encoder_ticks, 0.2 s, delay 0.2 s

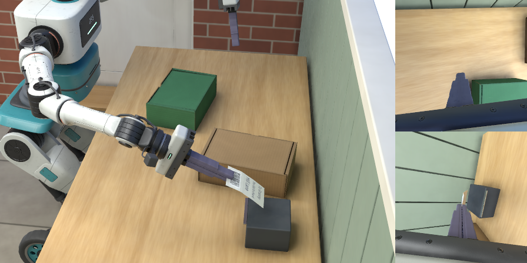R joints 96 67 -92 44 -51 37 -134, 693 -646 966, 91 3 -41, -41 -2 -91, 0. L joints 108 21 -92 54 -72 86 -143, 630 119 952, 17 -26 -95, 1 -97 26, 0. Torso joints 213. Base. Camera 791 -1770 1869, -13 81 -57, 99 16 1
3141,2809,1000,2548,1464,2471,521,0,3275,2286,1000,2666,1224,3030,422,0,213,0,0,2048

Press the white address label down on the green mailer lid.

3140,2812,1001,2549,1465,2471,519,0,3274,2284,1000,2665,1224,3029,423,0,213,-69,2,2003
